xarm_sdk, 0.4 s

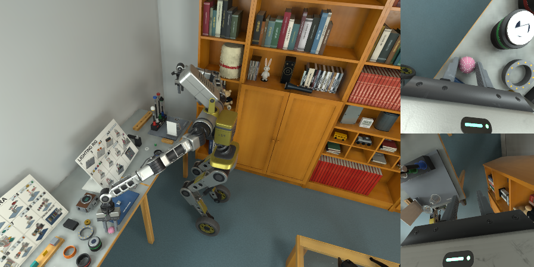R 440 -430 241, 0 0 -100, -11 -99 0, 42. L 340 747 17, -15 30 -94, 89 45 0, 40. Base. Camera -303 1242 1227, 25 -74 -62, -94 -34 3
right.set_servo_cartesian([439.8, -430.3, 241.0, -179.7, 0.1, -6.1])
right.set_gripper_position(327)
left.set_servo_cartesian([339.5, 747.0, 17.5, 179.8, -19.9, 116.8])
left.set_gripper_position(308)
base.move(0.0, 0.0, 0.0)

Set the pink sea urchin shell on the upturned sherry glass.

left.set_servo_cartesian([339.6, 747.0, 19.5, 180.4, -19.9, 116.6])
left.set_gripper_position(271)
base.move(-0.1, 0.0, 0.0)
